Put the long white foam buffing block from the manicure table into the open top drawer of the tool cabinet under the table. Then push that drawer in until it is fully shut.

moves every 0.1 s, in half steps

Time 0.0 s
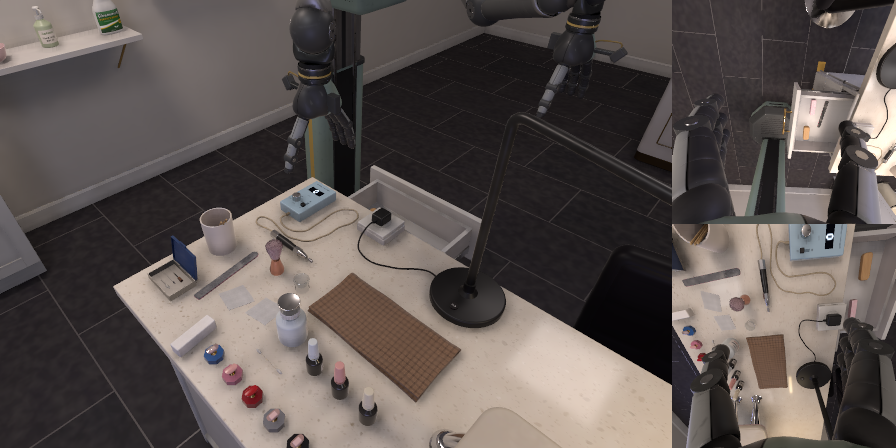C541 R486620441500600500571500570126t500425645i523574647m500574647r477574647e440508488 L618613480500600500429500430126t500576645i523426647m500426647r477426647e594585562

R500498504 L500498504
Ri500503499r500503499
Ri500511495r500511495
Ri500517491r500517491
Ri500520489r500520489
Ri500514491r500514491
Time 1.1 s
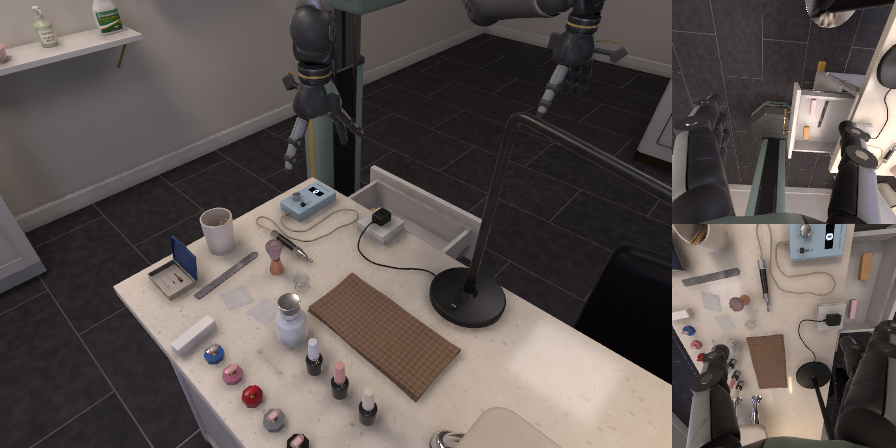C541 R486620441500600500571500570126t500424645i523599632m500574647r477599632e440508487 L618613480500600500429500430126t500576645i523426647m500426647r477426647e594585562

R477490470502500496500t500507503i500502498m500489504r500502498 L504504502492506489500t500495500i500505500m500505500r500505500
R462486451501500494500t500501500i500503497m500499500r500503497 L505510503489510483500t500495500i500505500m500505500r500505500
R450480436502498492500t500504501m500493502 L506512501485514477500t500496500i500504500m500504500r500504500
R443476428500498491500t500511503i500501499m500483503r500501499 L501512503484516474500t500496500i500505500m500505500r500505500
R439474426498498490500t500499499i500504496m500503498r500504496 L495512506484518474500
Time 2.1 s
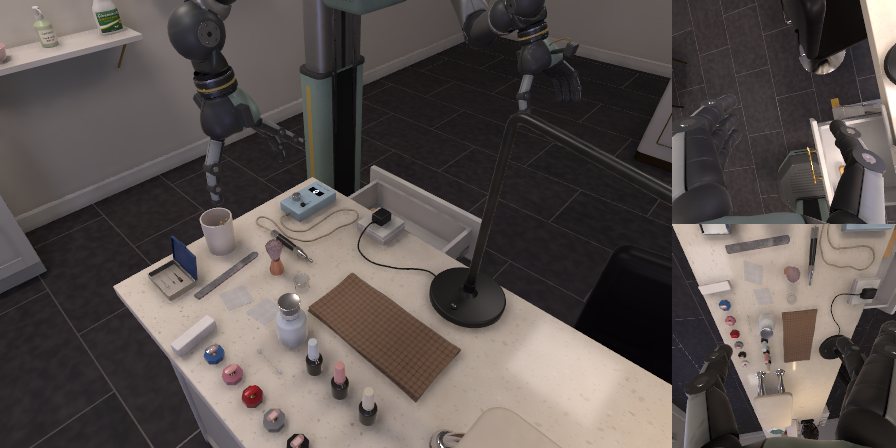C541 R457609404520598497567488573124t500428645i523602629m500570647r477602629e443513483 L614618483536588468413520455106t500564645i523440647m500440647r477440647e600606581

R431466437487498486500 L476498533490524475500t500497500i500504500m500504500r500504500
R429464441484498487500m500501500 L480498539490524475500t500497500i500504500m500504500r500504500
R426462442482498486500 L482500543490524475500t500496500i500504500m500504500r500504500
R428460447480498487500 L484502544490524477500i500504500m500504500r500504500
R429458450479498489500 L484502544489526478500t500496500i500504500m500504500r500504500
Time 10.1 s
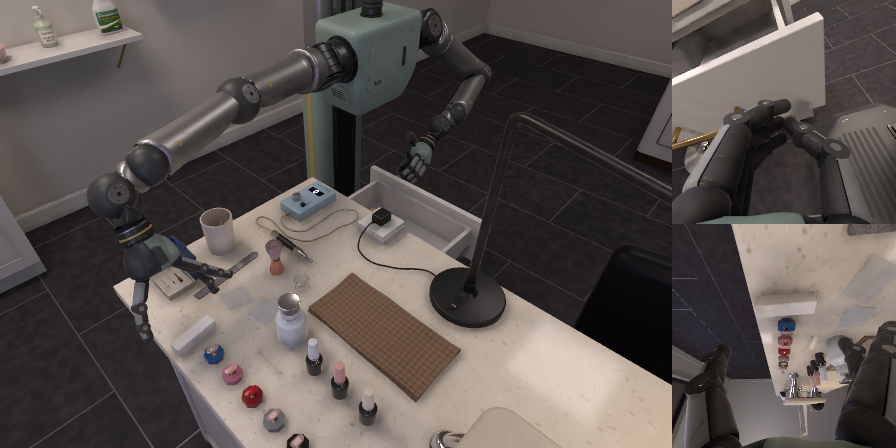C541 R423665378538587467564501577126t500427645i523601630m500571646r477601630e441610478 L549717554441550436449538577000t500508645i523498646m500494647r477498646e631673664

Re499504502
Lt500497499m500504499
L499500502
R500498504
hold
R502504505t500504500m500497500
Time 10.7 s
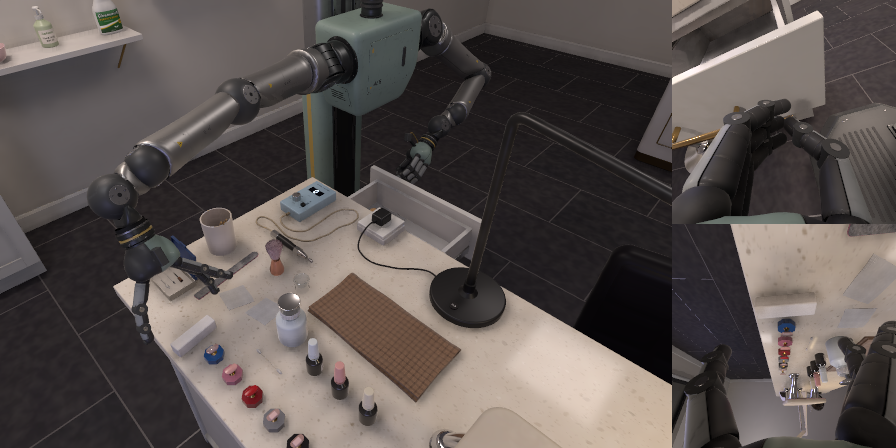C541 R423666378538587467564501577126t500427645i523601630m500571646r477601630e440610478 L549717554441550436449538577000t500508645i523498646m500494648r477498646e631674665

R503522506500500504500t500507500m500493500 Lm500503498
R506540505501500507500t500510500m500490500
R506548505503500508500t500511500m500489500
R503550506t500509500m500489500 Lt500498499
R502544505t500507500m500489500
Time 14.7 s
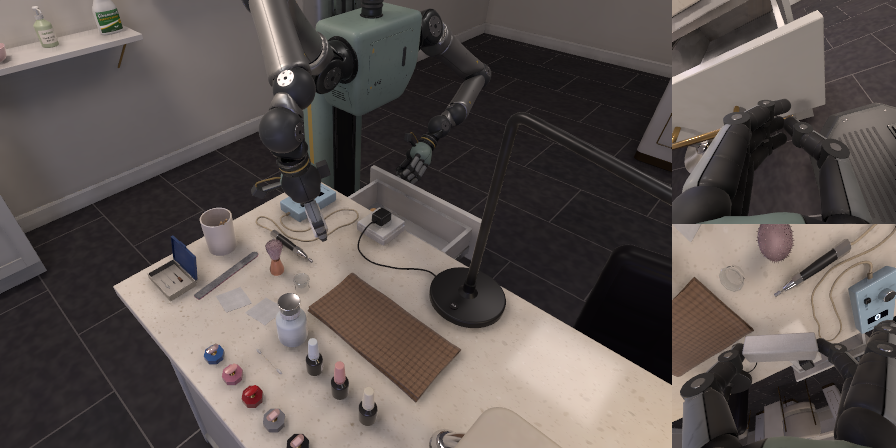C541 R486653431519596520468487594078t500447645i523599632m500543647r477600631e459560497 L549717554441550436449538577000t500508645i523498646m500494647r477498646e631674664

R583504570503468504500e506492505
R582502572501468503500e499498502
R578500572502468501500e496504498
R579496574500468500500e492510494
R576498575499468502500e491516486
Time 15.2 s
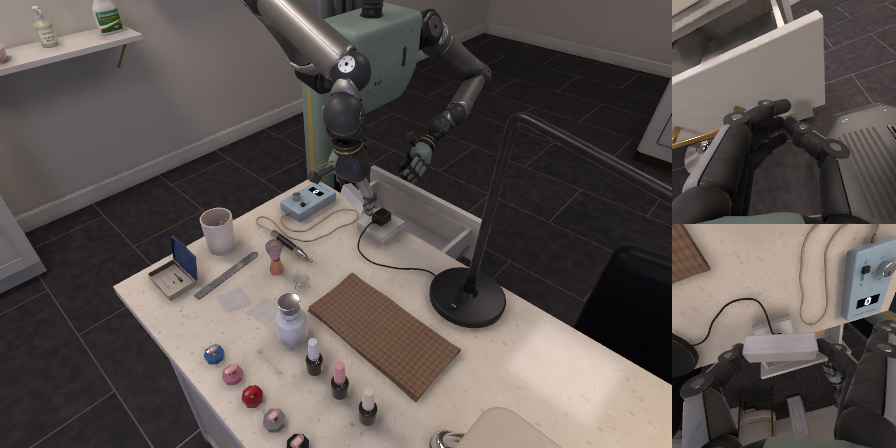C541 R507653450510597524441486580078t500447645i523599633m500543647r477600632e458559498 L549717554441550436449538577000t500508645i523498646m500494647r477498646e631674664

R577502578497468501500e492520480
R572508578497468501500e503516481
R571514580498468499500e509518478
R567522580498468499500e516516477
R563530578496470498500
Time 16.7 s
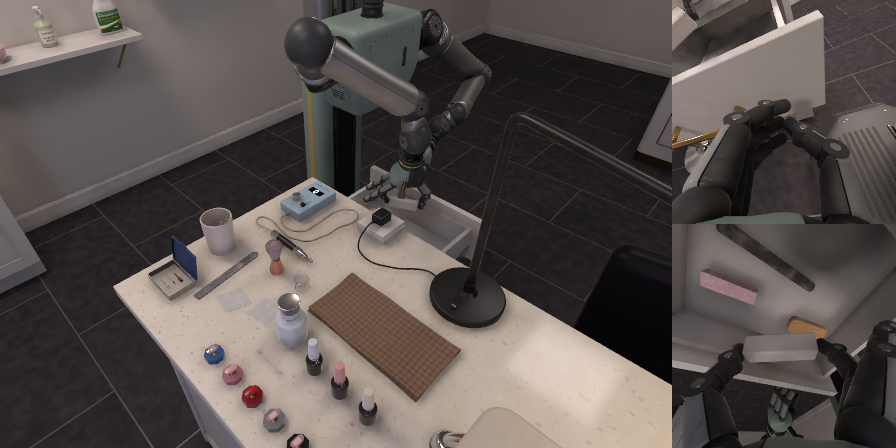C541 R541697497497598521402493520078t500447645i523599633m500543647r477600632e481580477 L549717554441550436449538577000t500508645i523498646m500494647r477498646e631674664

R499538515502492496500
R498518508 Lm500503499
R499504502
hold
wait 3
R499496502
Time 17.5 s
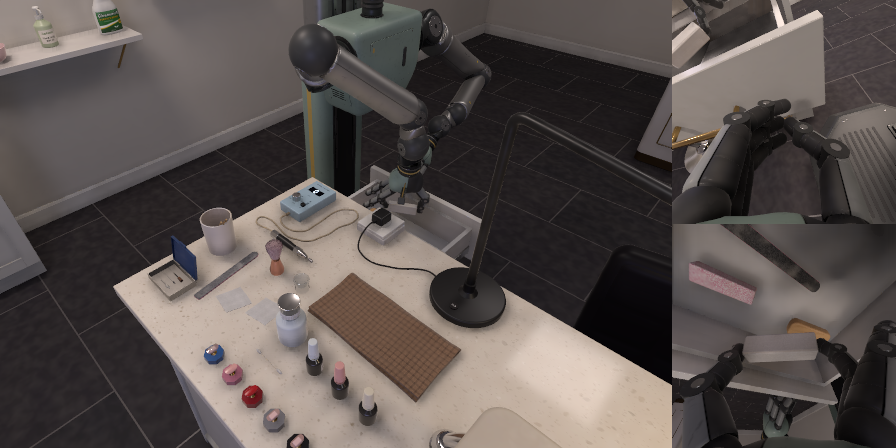C541 R541701499498598522402494518078t500447645i523599633m500543647r477600632e483582475 L549717554441550436449538577000t500508645i523498646m500494647r477498646e631674664

Lt500497499m500504498
hold
hold
R497520501502500496500 Lt500498499m500503499
R497544501506502492500
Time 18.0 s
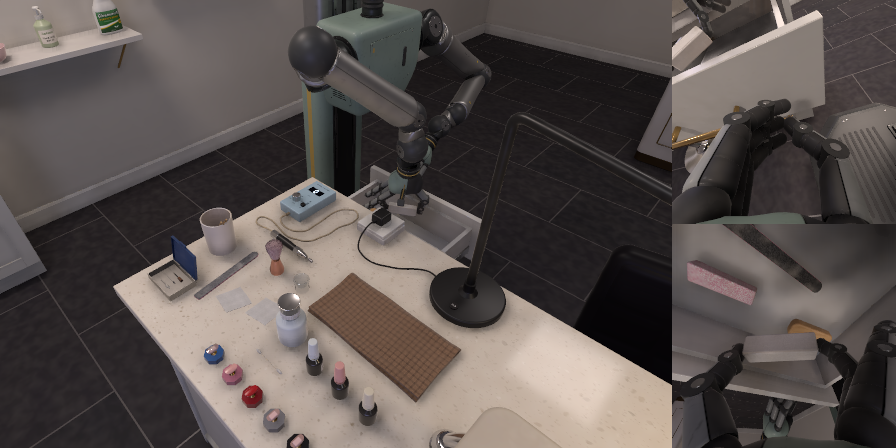C541 R541703499500597523402495518078t500447645i523599633m500543647r477600632e483583475 L549717554441550436449538577000t500508645i523498646m500494647r477498646e631674664

R496562500510502489500
R497570501509502487500
R496566503505500489500
R496558503503500495500
R499548502
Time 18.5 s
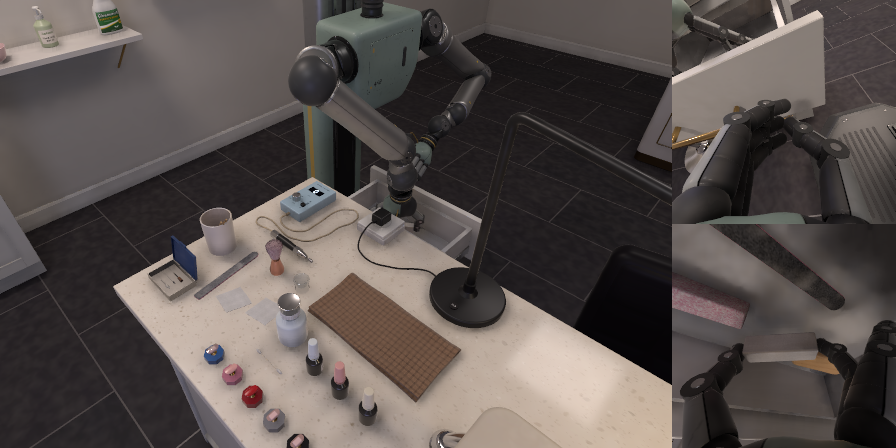C541 R540721499507595529402502519078t500447645i523599633m500543647r477600632e482596470 L549717554441550436449538577000t500508645i523498646m500494647r477498646e631674664

R499538502 Lt500497499m500504499
R499528502
R499520502
R499510502 Lm500504498
hold
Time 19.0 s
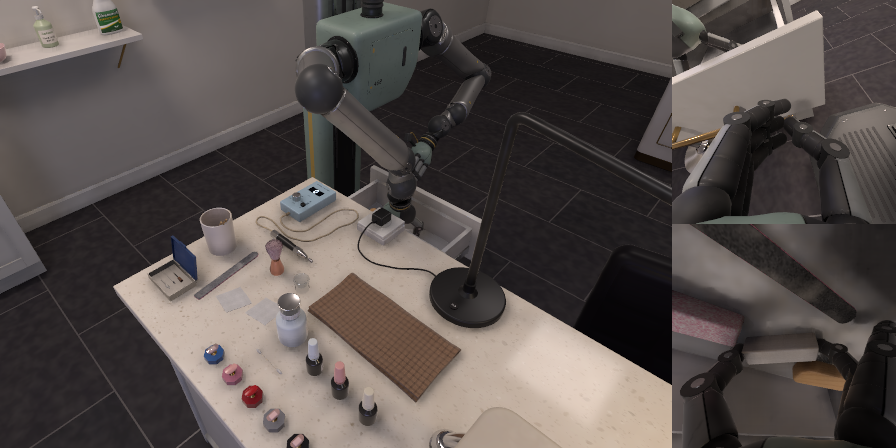C541 R541726499507595529402502519078t500447645i523599633m500543646r477600632e485600469 L549717554441550436449538577000t500508645i523498646m500494648r477498646e631674664

hold
Rt500501500i500501499m500498500r500501499 Lt500498498
Rt500501500i500501500m500500501r500501500 Lt500498499m500503499
Rt500499500m500501500
Rt500499500i500501499 Lt500498499
Rt500499500i500500501m500502500r500500501
Rt500498500i500498502r500501500
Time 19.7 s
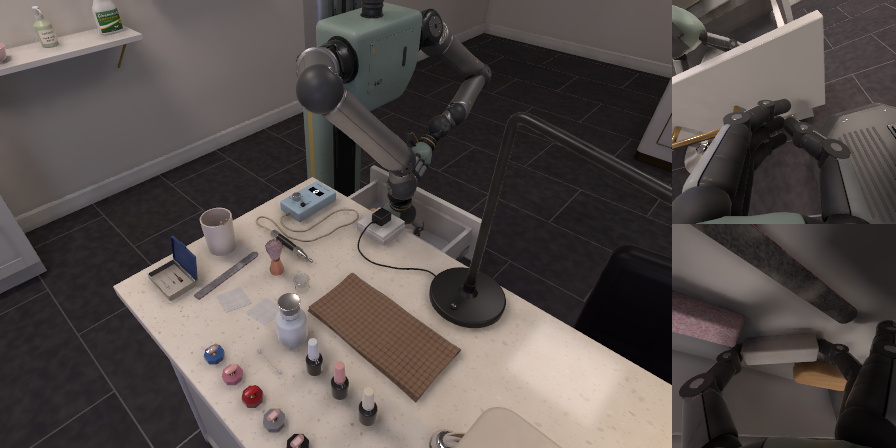C541 R541726499507595529402501519081t500445644i523599632m500544646r477600631e486600469 L549717554441550436449538577000t500508645i523498646m500494647r477498646e631674664

Rt500495500i500500501m500507501
Rt500492500i500502498m500514501r500501499
Rt500490500i500504497m500520501r500502498
Ri500504496m500525499r500502498 Lt500497499m500504498
Rt500496500m500524498r500502498
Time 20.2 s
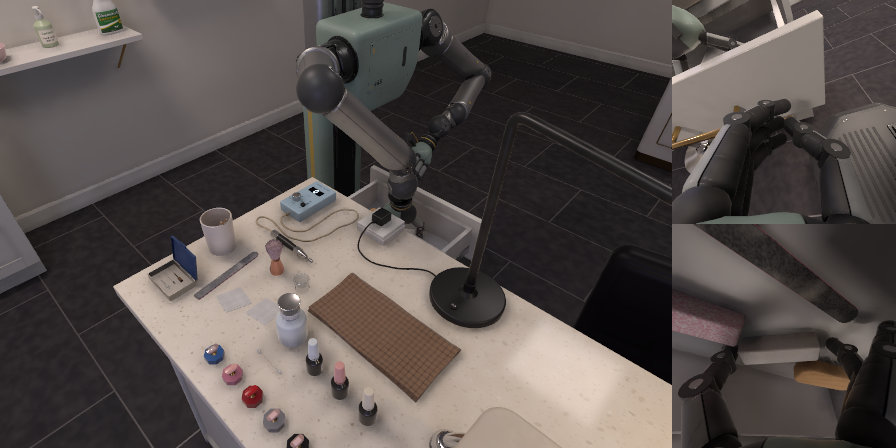C541 R541726499507595529402501519108t500436645i523600631m500561647r477601630e486600469 L549717554441550436449538577000t500508644i523498646m500494647r477498646e631674664

Rt500500501m500517497
Rt500502500
Ri500501499m500502499 Lt500498499m500503499
Rt500504501m500494503
Rt500507501i500497503m500485504r500496503
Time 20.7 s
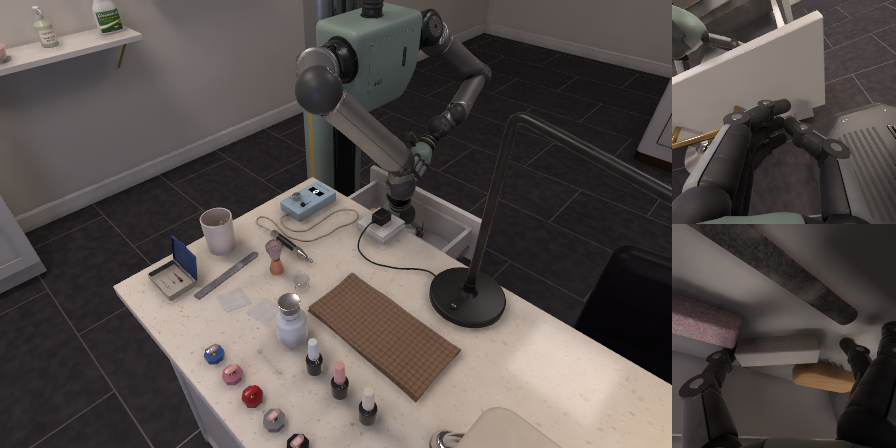C541 R540726499508595529402502519117t500437645i523602629m500572645r477602629e485601469 L549717554441550436449538577000t500508644i523498646m500494647r477498646e631674664

Rt500511502i500494505m500479505r500494505
Rr500494505
Ri500494505r500494505
Ri500494505r500494505
Ri500493505r500493505
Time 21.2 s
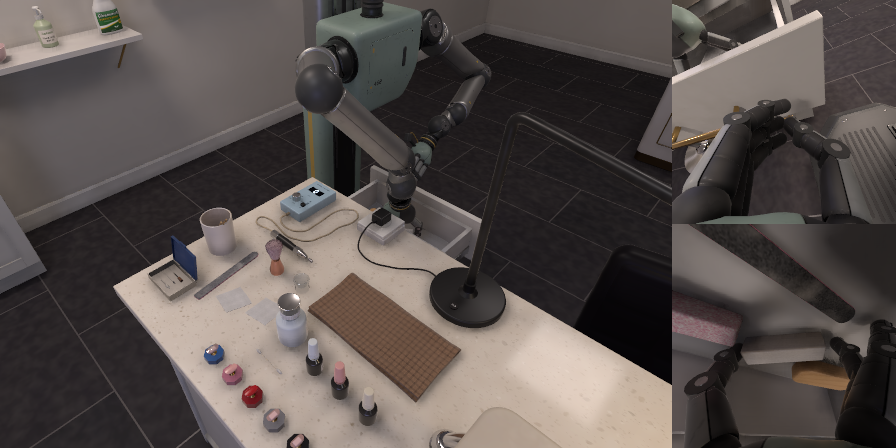C541 R540726499507595529402501519099t500445646i523594636m500562648r477594636e485600469 L549717554441550436449538577000t500508644i523498646m500494647r477498646e631674664

Ri500493505r500493504
Ri500493504r500493504
Rt500502500i500493504r500493504 Lt500497499m500504499
R500502500t500500499i500494504m500491502r500493504
R500486500t500498500i500494503m500494501r500493504
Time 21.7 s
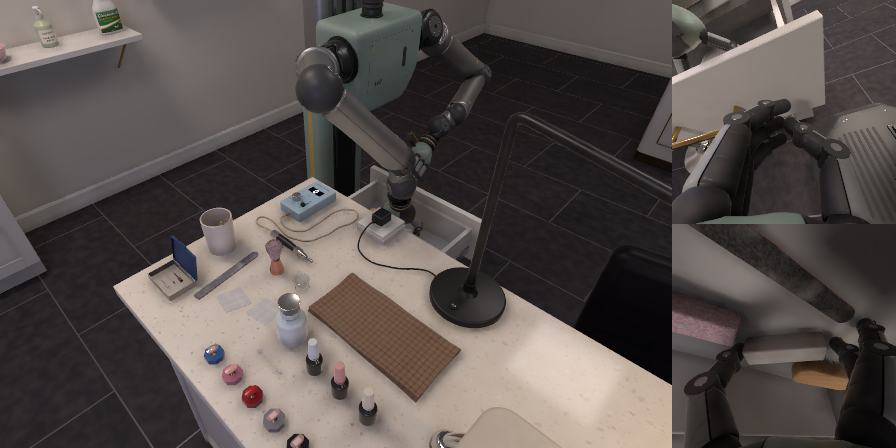C541 R540726499506595529402501519096t500446646i523585642m500559648r477583643e486600469 L549717554441550436449538577000t500508644i523498646m500494648r477498646e631674664

R502468501t500497500i500497501m500496501r500496502
R501446503t500491499i500517488m500504498r500517488e470474507
R499428502i500519488 L497498501
R500414500494500508500i500518487r500516489 L487500491t500498499m500503498
R502406496487498516500r500508495 L477500479
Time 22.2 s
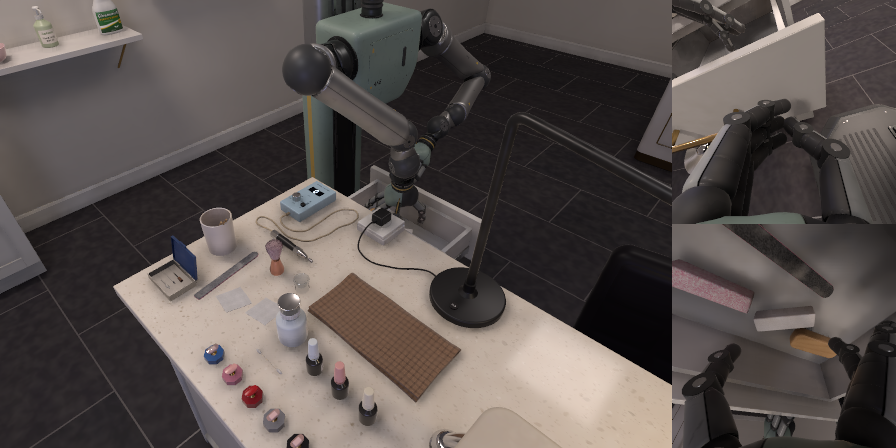C541 R540708499504597526402499519104t500438645i523599632m500560647r477598633e480591472 L547717552441550436449538577000t500508645i523498646m500494647r477498646e631675663

R503402490489502517500t500499500i500504496r500504498 L472500472
R501404485492508512500i500503498r500504497 L466500469
R494404477494514508500r500502498 L459498466
R490406472497518505500i500504496 L455498461
R487412469500520504500i500502498 L447498455
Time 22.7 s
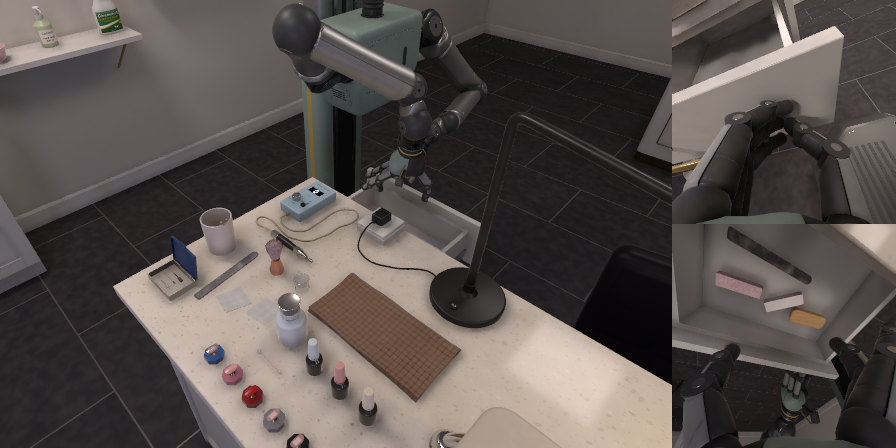C541 R539682493498598519405492530105t500438645i523602630m500561647r477602629e475575480 L537717543441550436449538577000t500508644i523501644m500494647r477498646e626684652

R483416464500520504500t500499500e459476522 L441498449
R478426464500520504500 L438498446499500497500
R478438464501520503500 L435498442e458536420
R477450466502516501500 L430500439e455534418
R479462471504514502500 L428500438
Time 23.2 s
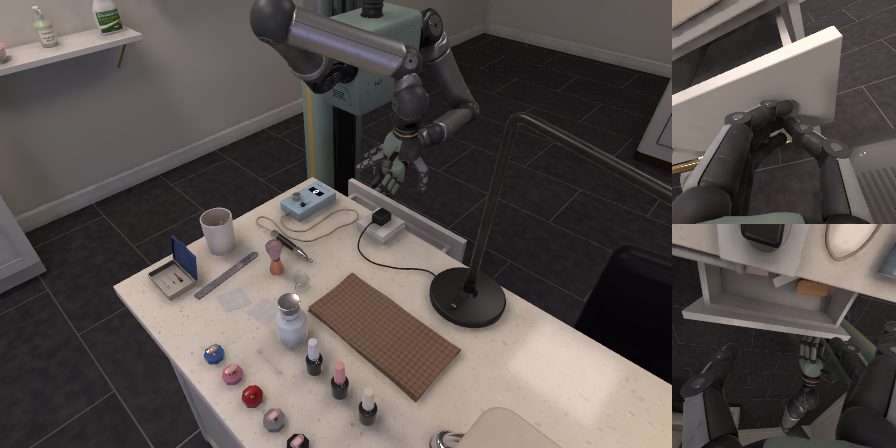C541 R534665483500598521412490546106t500437645i523603629m500561647r477603629e464570486 L521717527441550436449538577000t500508644i523501644m500494647r477498646e615694632

R488478485 L430498439
R496492495 L434498441
L440498446
L444498451
L450498456e460502448
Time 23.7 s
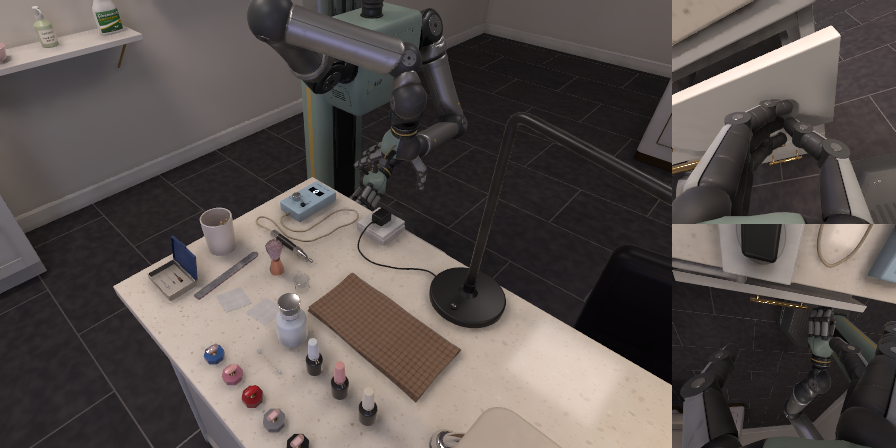C541 R533664481499598521413489548106t500437645i523603629m500561647r477603629e462569486 L505717512441550436449538577000t500508644i523500644m500494647r477498646e601699615

L457498462498498499500e466500453
L463498467
L469498473
L476498481
L482498486
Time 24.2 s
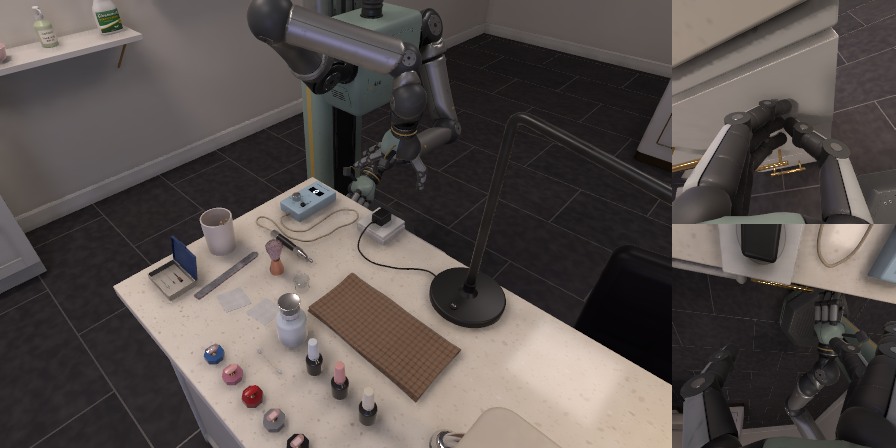C541 R533664481499598521413489548106t500437645i523603629m500561647r477603629e463569486 L497717504442550436449539577000t500508644i523499645m500494647r477498646e593699605

L490498493
hold
hold
hold
L514494516m500503499
L532486534t500503500i500492502m500498500r500494501
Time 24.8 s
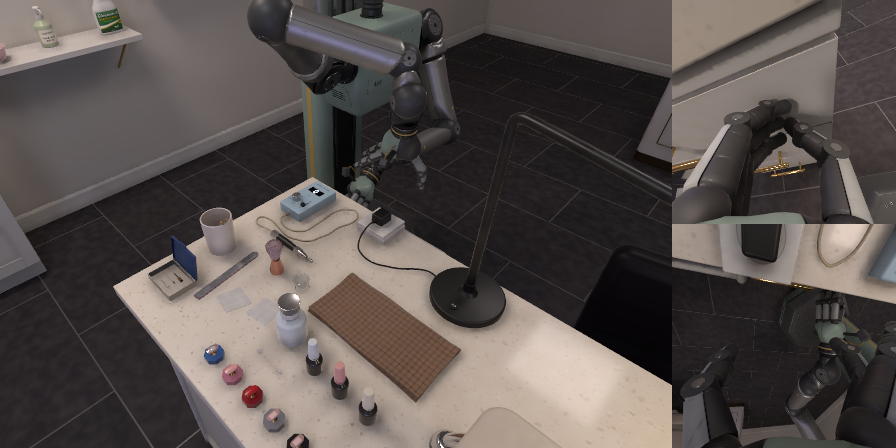C541 R533664481499598521413489548106t500437645i523603629m500561647r477603629e463569486 L498716505442550436449539576000t500508644i523499645m500494647r477498646e593699606

L549482548t500512500i500484501m500488500r500485501
L556478553t500517501i500483501m500489499r500479501e554492544
L555478555t500516500i500482500m500484499r500482500
L551480549m500489500
L545484543t500505500i500493500
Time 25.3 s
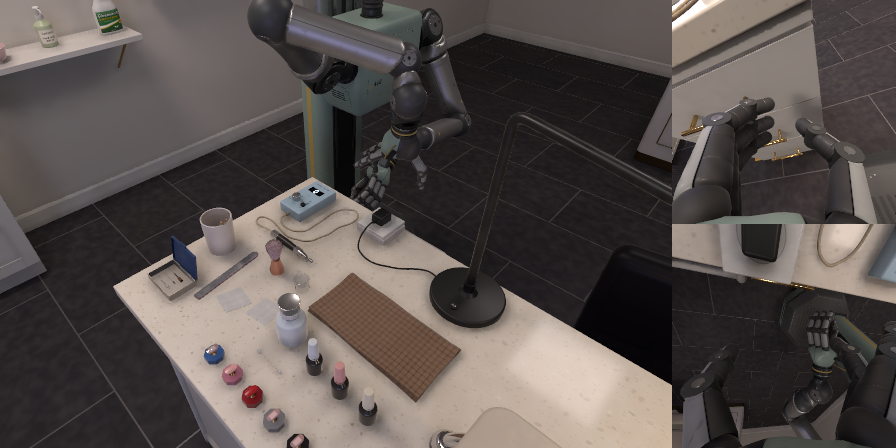C541 R533664481499598521413489548106t500437645i523603629m500561647r477603629e463569486 L511711518442550435449539576027t500524645i523479646m500479646r477478647e606698618

L535486536
L520490522
hold
hold
hold
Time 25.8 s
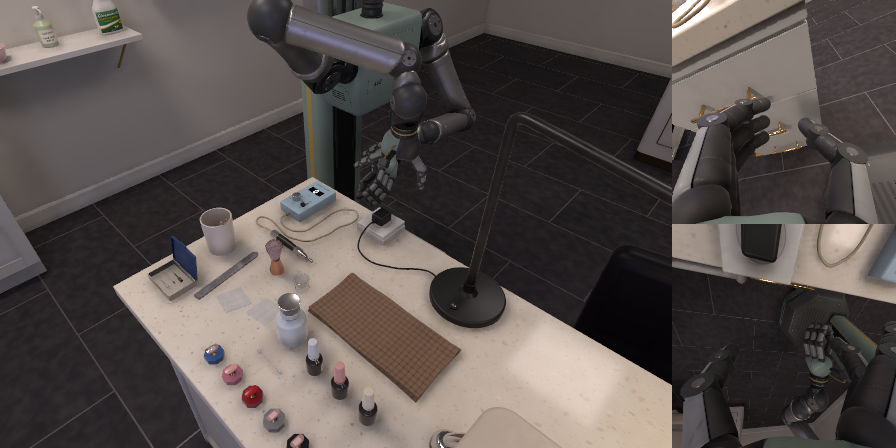C541 R533664481499598521413489548106t500437645i523603629m500561647r477603629e463569486 L516709523442550436449539576032t500526645i523476646m500476647r477476646e610696623

hold
hold
hold
hold
hold
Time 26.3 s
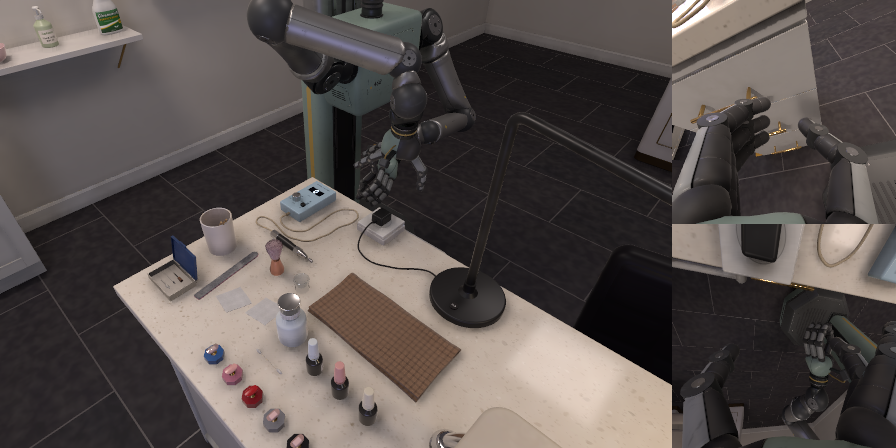C541 R533664481499598521413489548106t500437645i523603629m500561647r477603629e463569486 L516710523442550436449539576032t500526645i523476646m500476647r477476646e610696623

hold
hold
hold
hold
hold
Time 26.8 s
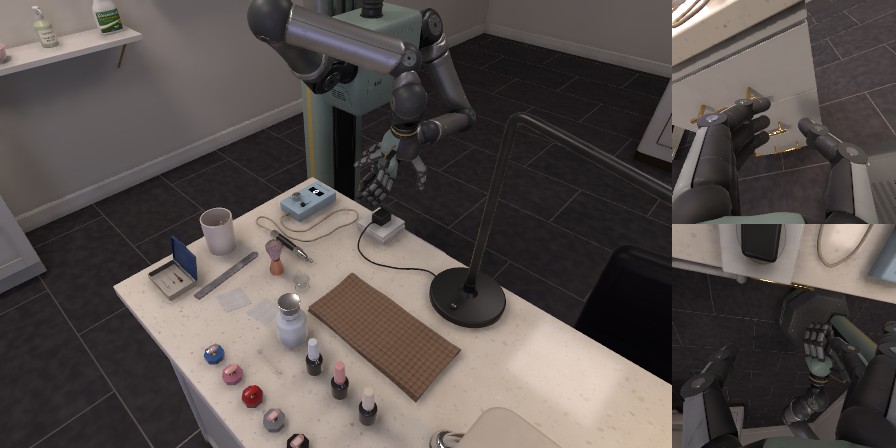C541 R533664481499598521413489548106t500437645i523603629m500561647r477603629e463569486 L516710523442550436449539576032t500526645i523476646m500476647r477476646e610696623

done
